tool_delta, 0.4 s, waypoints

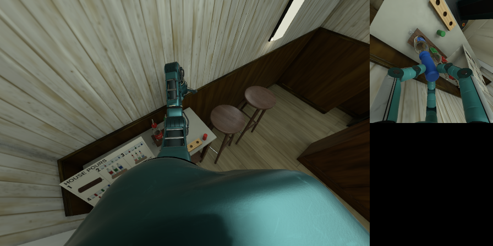R -53 598 499, -19 96 -22, -63 -29 -72, 27, tips 0 -23 152, 19 11 151, -19 11 151. Base. Camera 1708, 0 85 52, 100 0 0

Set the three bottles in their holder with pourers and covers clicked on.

R500493522500500500485t500514493i481491490m519492490 B500500500
